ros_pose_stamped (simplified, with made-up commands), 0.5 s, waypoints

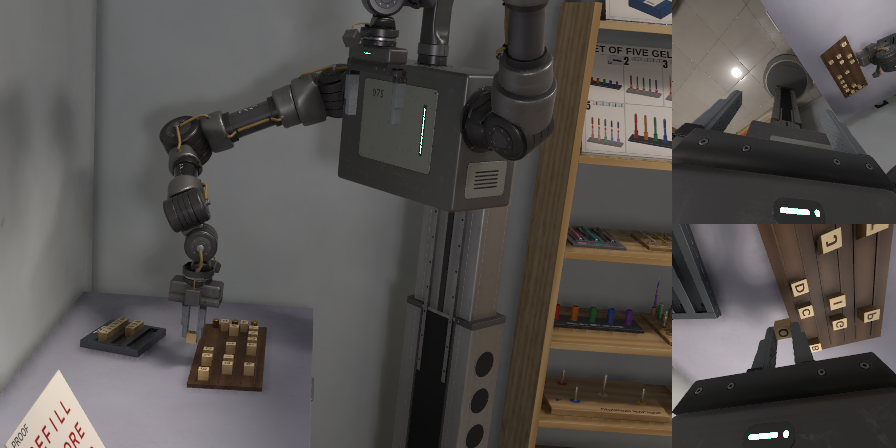R 419 -285 835, 4 -4 -100, -73 68 -5, 21. L 299 105 1378, 0 0 -100, 0 -100 0, 110. Camera 1383 1297 1562, -63 -74 -24, -77 63 8
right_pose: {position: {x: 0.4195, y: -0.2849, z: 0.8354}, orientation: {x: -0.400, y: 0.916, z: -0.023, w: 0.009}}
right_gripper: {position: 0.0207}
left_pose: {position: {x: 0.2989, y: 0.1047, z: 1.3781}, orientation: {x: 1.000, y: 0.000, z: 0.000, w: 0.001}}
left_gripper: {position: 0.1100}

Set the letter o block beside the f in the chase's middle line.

right_pose: {position: {x: 0.4669, y: -0.4025, z: 0.8356}, orientation: {x: -0.348, y: 0.936, z: -0.055, w: 0.021}}
right_gripper: {position: 0.0000}
left_pose: {position: {x: 0.2989, y: 0.1048, z: 1.3781}, orientation: {x: 1.000, y: 0.001, z: 0.000, w: 0.000}}
